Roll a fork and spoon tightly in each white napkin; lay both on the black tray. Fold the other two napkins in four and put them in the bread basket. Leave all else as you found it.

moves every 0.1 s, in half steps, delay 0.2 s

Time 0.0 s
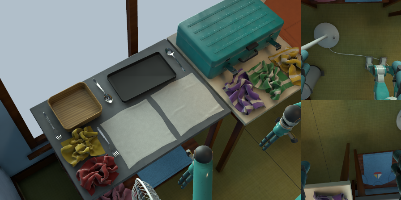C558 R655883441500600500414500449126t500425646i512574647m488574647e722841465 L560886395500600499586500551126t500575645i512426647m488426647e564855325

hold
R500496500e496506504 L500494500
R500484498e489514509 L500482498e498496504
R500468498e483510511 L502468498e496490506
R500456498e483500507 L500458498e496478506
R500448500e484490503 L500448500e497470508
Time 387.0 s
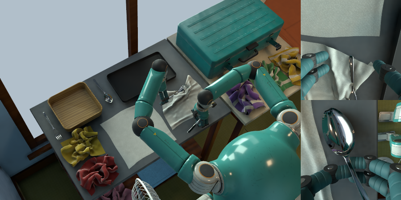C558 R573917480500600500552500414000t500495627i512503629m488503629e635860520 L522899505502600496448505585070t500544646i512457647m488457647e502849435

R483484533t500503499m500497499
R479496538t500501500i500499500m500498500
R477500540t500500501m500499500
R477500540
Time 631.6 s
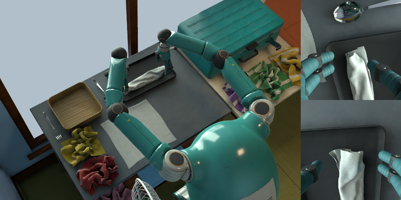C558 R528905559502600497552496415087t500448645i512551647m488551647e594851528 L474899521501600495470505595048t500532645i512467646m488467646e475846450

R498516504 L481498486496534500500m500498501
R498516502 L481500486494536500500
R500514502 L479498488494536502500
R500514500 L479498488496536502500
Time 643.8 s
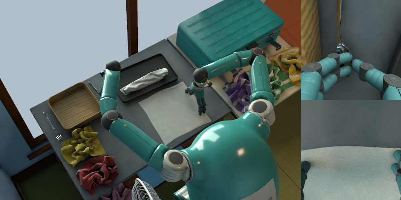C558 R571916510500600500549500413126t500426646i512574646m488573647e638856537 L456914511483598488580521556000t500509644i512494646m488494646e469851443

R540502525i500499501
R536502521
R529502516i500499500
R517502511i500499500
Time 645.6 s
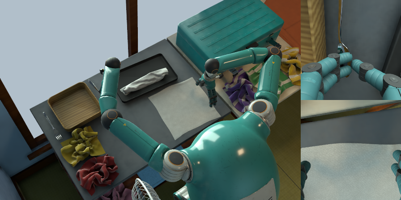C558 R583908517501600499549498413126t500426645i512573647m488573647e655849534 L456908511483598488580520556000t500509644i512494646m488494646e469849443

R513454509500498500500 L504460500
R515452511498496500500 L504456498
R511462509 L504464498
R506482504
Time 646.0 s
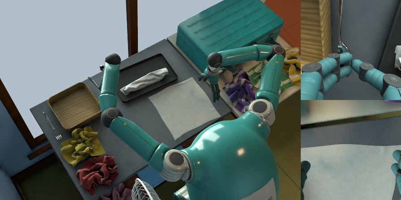C558 R586898519502600498551497414126t500426645i512573647m488573647e658845533 L457900511483598488580520556000t500509644i512494646m488494646e469845443

L500498500498500500500
hold
hold
Rt500509500i500491500m500492500 L514496497500508502500
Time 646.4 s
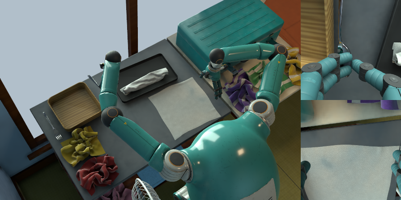C558 R587895520502600497551497414126t500426645i512573647m488573647e659842532 L457897511483598488580521556000t500509644i512494646m488494646e469843443

Rt500512500i500488500m500488500 L531494494500518502500
Rt500512500i500489500m500489500 L545492491500526504500
Rt500509500i500489500m500489500 L555492488500530504500
Rt500506500i500489500m500489500 L559492487500532506500
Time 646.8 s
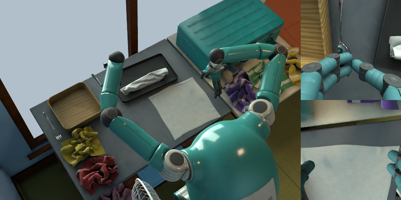C558 R587895520502600497551497414112t500435646i512564647m488564647e659842532 L461896510481598489585522548000t500509644i512494646m488494646e469842442

Rt500506500i500489500m500489500 L559492487498532506500
Rt500505500i500489500m500489500 L559494489498532504500
Rt500506500i500489500m500489500 L559496489498530504500
Rt500507500i500489500m500489500 L559498487498532504500
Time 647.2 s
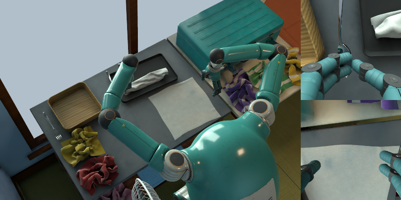C558 R587895520502600497551497414091t500443646i512551647m488552647e659842532 L474894507475597494593526527000t500509644i512494646m488494646e467841439

Rt500508500i500488500m500489500 L559498487498532504500
Rt500509500i500488500m500488500 L559498487498532504500
Rt500509500i500488500m500488500 L559498487500532504500e507490509
Rt500509500i500488500m500488500 L559500489500532504500e508486507
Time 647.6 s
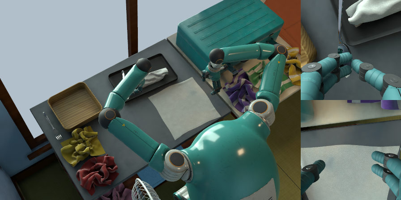C558 R587895520502600497551497414071t500451646i512539647m488539647e659842532 L486893505471596499596529504000t500509644i512494646m488494646e467840439

Rt500509500i500488500m500487500 L559502489502532504500e507492509
Rt500511500i500489500m500488500 L559502489502532504500
Rt500512500i500494500m500494500 L559504489502532504500
Rt500512500i500496500m500495500 L559502489502532504500
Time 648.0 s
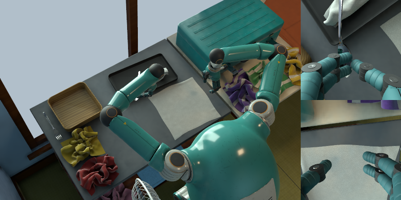C558 R587895520502600497551497414046t500462646i512525647m488525647e659843532 L499894502468595507593533481000t500509644i512494646m488494646e469837441

Rt500513500 L559506489502532504500
Rt500505498i500494498m500494498 L557508488502532504500
Rt500503500i500499500m500499500 L557510488502532504500
Rt500503500 L559510487502532504500
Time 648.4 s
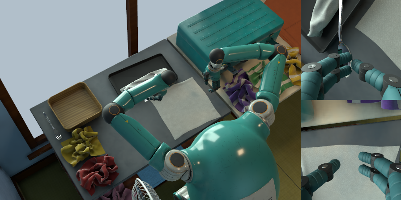C558 R587895520502600497551497414026t500476646i512520647m488519647e659843532 L512894500468593517584536460000t500509644i512494646m488494646e471837444

L557510484502532504500
Ri500501500m500501500 L558510482502532504500
Rt500501500 L558512482502532504500
L558514480502530504500
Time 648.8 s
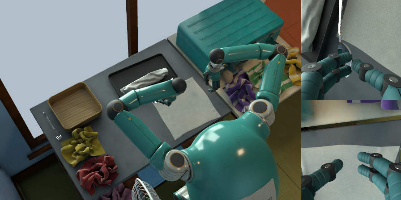C558 R587895520502600497551497414022t500480646i512519647m488518647e659843532 L524897497470592525571540442000t500509644i512494646m488494646e475838448

L556518478502528502500
R500500500502498500500 L554526476500526500500
L552534474500522500500
R500500500500500500500 L544530477500516500500
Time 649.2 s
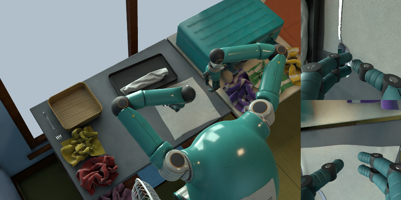C558 R587895520502600497551497414021t500480646i512519647m488519647e659843532 L537900493474591533556542428000t500509644i512494646m488494646e479839453

L531522482500512500500
L517512489500508498500
hold
L500500500t500484492i500515492m500515492
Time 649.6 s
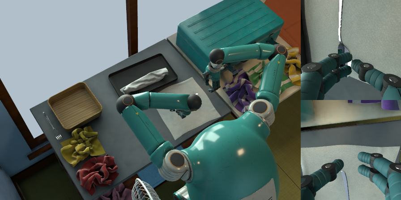C558 R587895520502600498552497414022t500480646i512519647m488519647e659843532 L545906488478591536547542422000t500509644i512494646m488494646e484843458

hold
L500502500
L502506498500504502500
L504512496500506502500
L504516494500508500500
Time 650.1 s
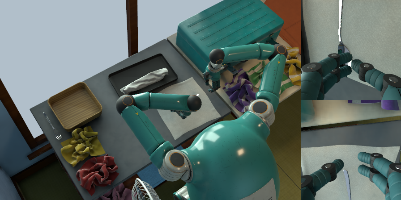C558 R587895520502600498552497414022t500480646i512519647m488519647e659843532 L545906488479591536547542422000t500509644i512494646m488495646e484843458

L504516494500508500500
L504514494500508500500
L504512496500508500500
L502512498
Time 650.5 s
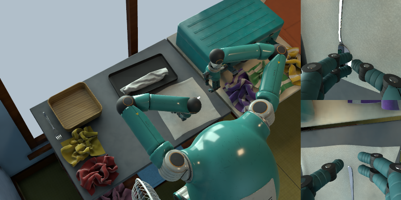C558 R587895520502600498552497414022t500480646i512519647m488519647e659843532 L546909487480591537543542420000t500509644i512494646m488495646e484845458

L500510500
L500508500
L500508500
L500506500
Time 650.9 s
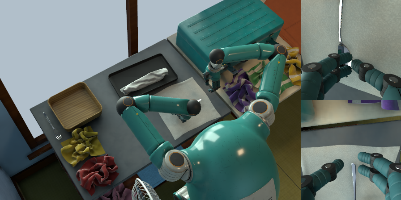C558 R587895520502600498552497414022t500480646i512519647m488519647e659843532 L547911486481591538540542418000t500509644i512494646m488495646e484847458

L500506500
hold
hold
hold
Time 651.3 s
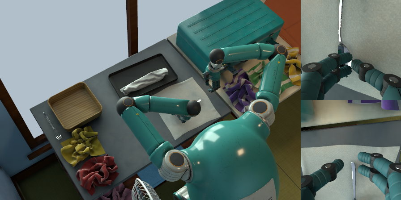C558 R587895520502600498552497414022t500480646i512519647m488519647e659843532 L547913487481591538540542418000t500509644i512494646m488495646e484848458

L500500498t500492497i500508497m500508497
L500500498502502500500t500499500i500501500m500501500
Lt500501500i500498500m500498500
Lt500503500i500497500m500497500
L500498498t500504499i500496499m500496499
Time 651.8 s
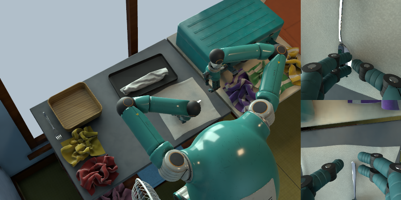C558 R587895520502600498552497414022t500480646i512519647m488519647e659843532 L547913486481591538539542418000t500510645i512493646m488494646e484848458

Lt500509500i500490500m500490500
L500496500t500517500i500482500m500482500
L500494500t500517501i500481501m500480501
L500494500
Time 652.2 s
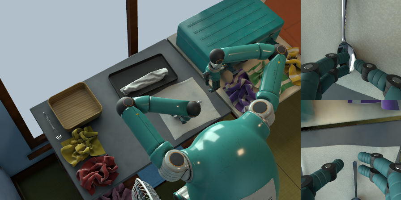C558 R587895520502600498552497414022t500480646i512519647m488519647e659843532 L547913486481590539539543418008t500514644i512489646m488490646e484848458

L500494500
L500494500
L500492500
L500490500i500499500
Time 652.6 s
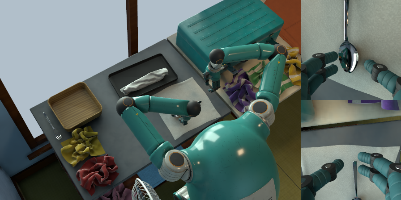C558 R587895520502600498552497414022t500480646i512519647m488519647e659843532 L547912486481590539539543418042t500531645i512471647m488471647e484847458

L500488500
L500486500
L500482500
L498480502496492498500e500480498
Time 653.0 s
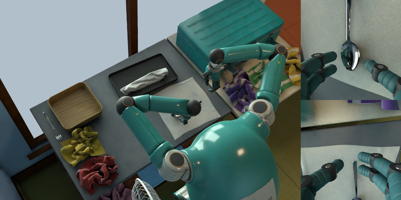C558 R587895520502600498552497414022t500480646i512519647m488519647e659843532 L547910486481590539539543418044t500531645i512470647m488470647e484846458

Re500492498 L496480502492486493500
L492478503490482493500
L486476505490482493500
L482476505488482493500
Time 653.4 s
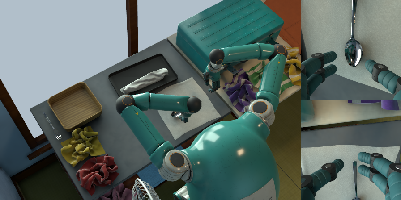C558 R587895520502600498552497414022t500480646i512519647m488519647e659842532 L546906486481592535544540419044t500531645i512470647m488470647e483842457

L479472506488482493500
L477470506490482493500
L475472506492482493500
L484482505
